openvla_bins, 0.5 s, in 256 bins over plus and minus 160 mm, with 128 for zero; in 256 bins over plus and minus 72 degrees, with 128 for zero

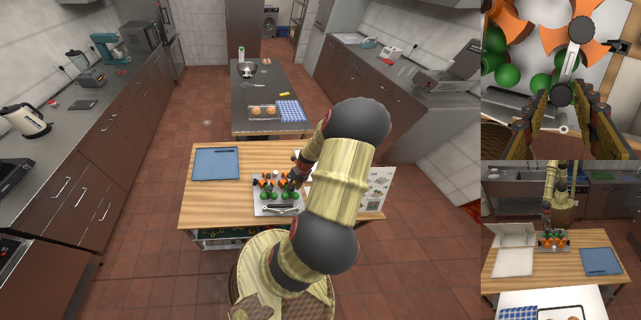R 308 155 937, 0 63 78, 94 -26 20, 37. Base. Camera 1792, 0 -63 -78

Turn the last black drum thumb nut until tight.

129 128 128 128 64 48 72 128 128 128
